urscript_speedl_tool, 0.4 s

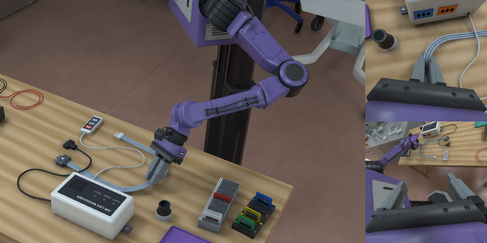R -187 664 1764, 19 61 -77, -93 36 5, 94. L -15 1061 1125, -43 78 -45, -65 7 75, 14. Camera 1101, 4 60 80, 100 -7 0

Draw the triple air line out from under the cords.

speedl(in_tool([0.000, 0.000, 0.000, 0.00, 0.00, 0.00]), a=5) # right
rq_move(0) # right
speedl(in_tool([0.144, 0.053, -0.149, 0.41, -0.13, 0.54]), a=5) # left
rq_move(230) # left
